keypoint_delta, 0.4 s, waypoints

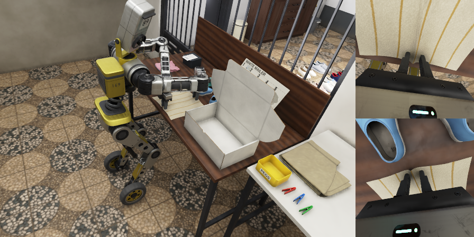R 208 1031 1464, 1 100 0, 49 0 -87, 25. L -7 1031 1340, 0 100 0, 49 0 -87, 25. Base. Camera 1824, 5 64 76, 100 -8 0

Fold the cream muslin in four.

R501502501501500494496500503 L500502500497500505502500496 B500500500
